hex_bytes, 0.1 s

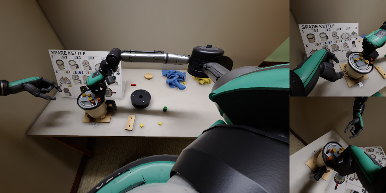R -219 403 344, -4 100 4, -99 -4 -17, 0, tips 15 34 124, 16 55 126, 6 45 62, -10 43 56, -22 42 51. L -409 374 313, 64 77 -3, -5 1 -100, 20, tips 15 -22 125, 15 -71 125, 6 -43 74, -10 -40 66, -21 -39 60. Base. Head -32 48. Camera 567, 2 77 63, 100 -3 0

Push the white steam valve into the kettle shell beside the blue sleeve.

800800800800800800FFF800800800800800800800800800800800800800800800800800800800800800CB4800800800800800800800800800800800800800800800800800800800800
